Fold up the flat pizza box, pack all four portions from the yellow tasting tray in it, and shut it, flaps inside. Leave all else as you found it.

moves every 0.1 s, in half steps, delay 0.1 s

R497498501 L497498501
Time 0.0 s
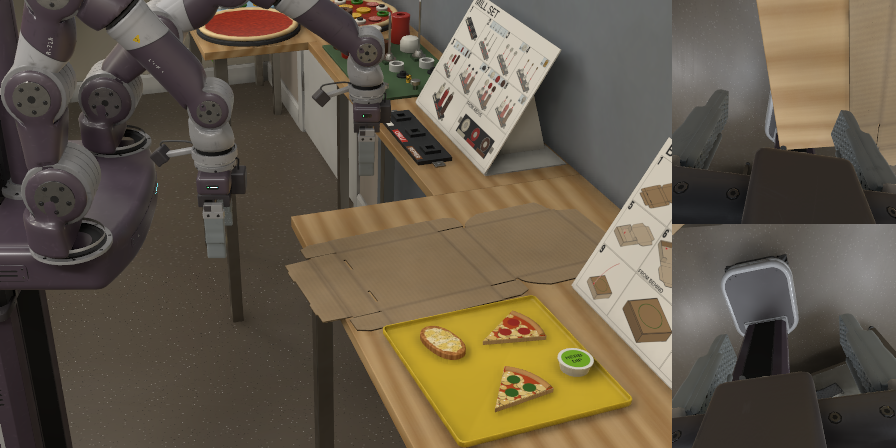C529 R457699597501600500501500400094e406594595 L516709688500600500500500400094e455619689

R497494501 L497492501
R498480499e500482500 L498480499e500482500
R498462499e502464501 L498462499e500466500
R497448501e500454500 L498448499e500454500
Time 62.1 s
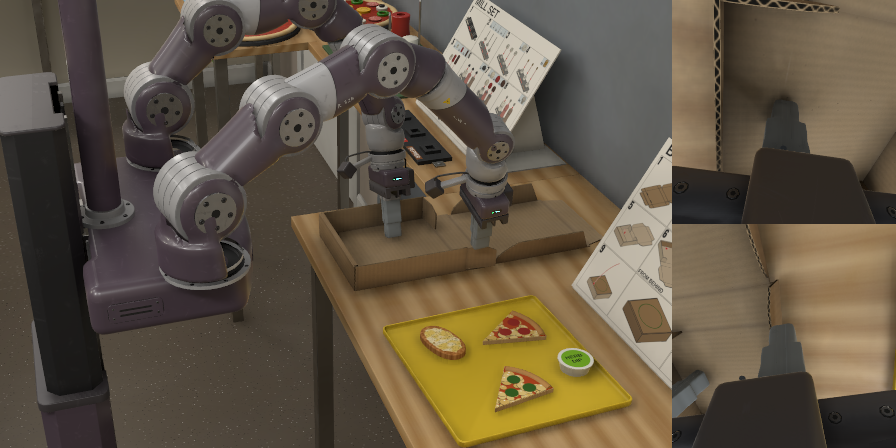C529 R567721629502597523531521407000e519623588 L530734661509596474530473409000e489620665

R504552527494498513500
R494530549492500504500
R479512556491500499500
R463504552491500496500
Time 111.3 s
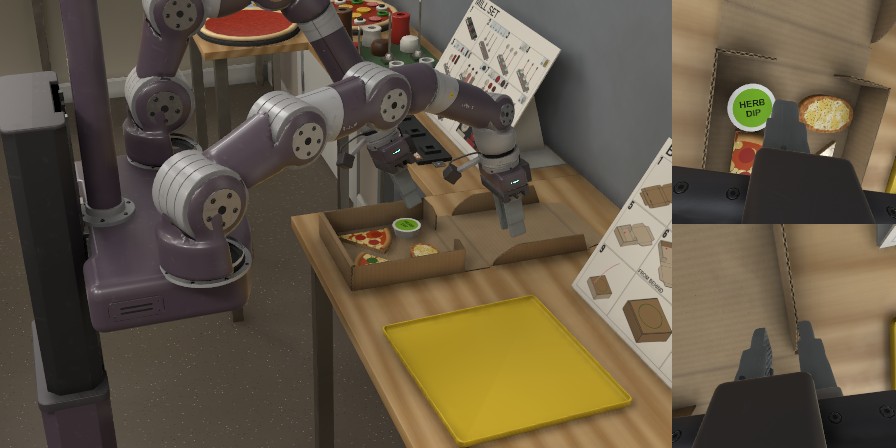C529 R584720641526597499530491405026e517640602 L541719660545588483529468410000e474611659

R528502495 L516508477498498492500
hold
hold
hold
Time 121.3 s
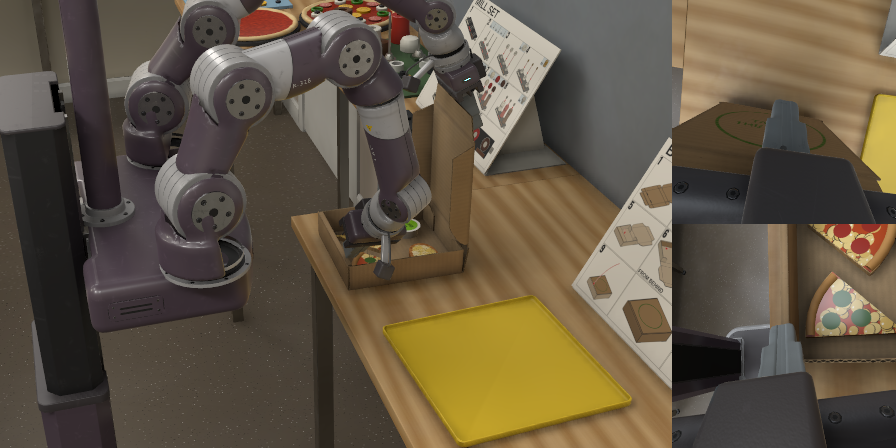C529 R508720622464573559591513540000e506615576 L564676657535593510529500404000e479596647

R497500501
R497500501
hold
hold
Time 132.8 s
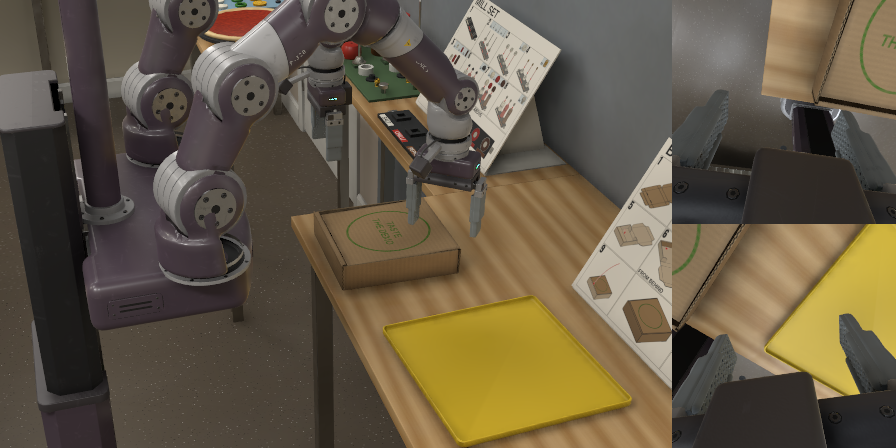C529 R547698605500600500592500461094e499597578 L498698681500600500528500404094e460585661

hold
hold
hold
hold
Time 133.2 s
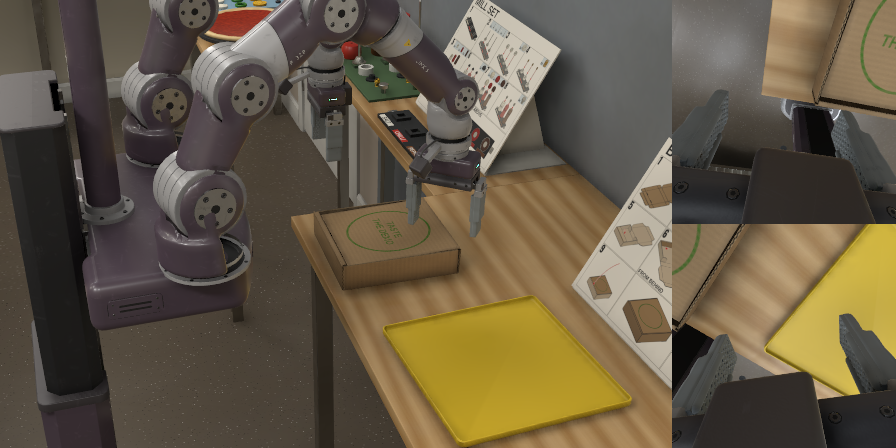C529 R547698605500600500592500461094e499597578 L498698681500600500528500404094e460585661

hold
hold
hold
hold
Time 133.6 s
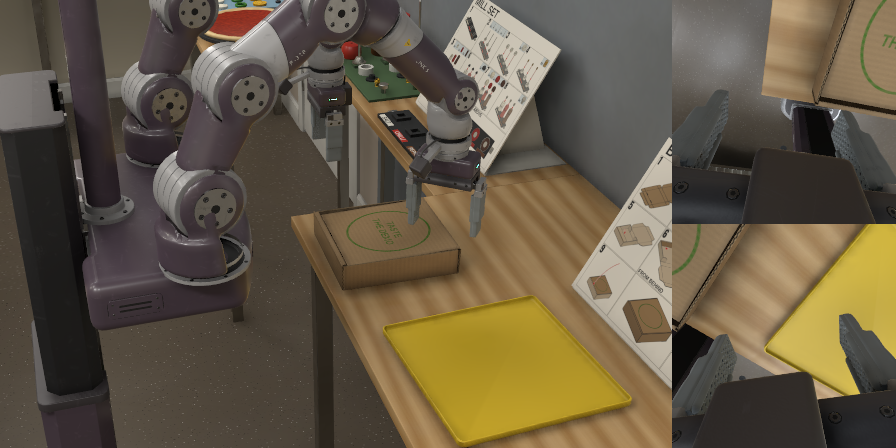C529 R547698605500600500592500461094e499597578 L498698681500600500528500404094e460585661

done
